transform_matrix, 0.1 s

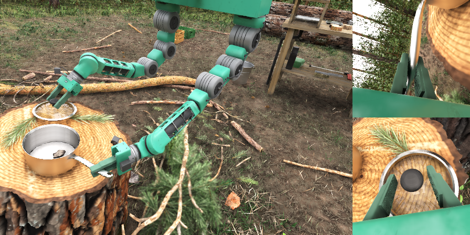R 698 -332 711, 78 -15 -61, -13 -99 8, 60. L 839 96 673, 95 -30 -4, -7 -7 -100, 13. Camera 1130 590 1252, -71 -44 -55, -57 82 7
right matrix: 0.610 -0.132 0.781 0.698 -0.019 -0.988 -0.152 -0.332 0.792 0.078 -0.606 0.711; gripper: 0.060
left matrix: -0.296 -0.066 0.953 0.839 -0.951 -0.072 -0.301 0.096 0.089 -0.995 -0.042 0.673; gripper: 0.013

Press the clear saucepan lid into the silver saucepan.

right matrix: 0.613 -0.132 0.779 0.698 -0.013 -0.988 -0.157 -0.332 0.790 0.086 -0.607 0.711; gripper: 0.030
left matrix: -0.296 -0.072 0.952 0.839 -0.951 -0.070 -0.301 0.095 0.088 -0.995 -0.048 0.673; gripper: 0.008
